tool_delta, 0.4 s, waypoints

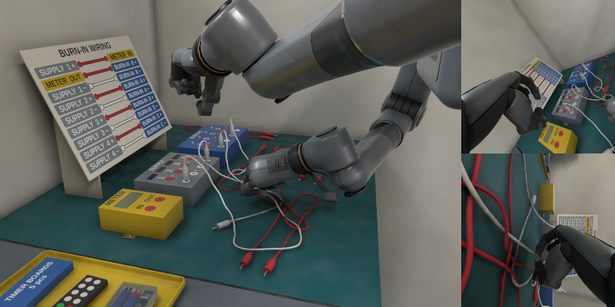R 53 398 833, -23 69 69, -97 -9 -24, 0, tips 15 32 107, 24 52 109, 6 45 63, -14 43 56. L -60 163 687, -20 90 40, 42 45 -79, 7, tips 17 -30 108, 25 -63 109, 6 -44 75, -13 -40 66. Base. Camera 424, 0 35 94, 100 0 0

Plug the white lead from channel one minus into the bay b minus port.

R502502501499500501500t504506498i500493496m500500500r500500500 L500500500500500500501t500500500i500500500m500500500r500500500 B500500500
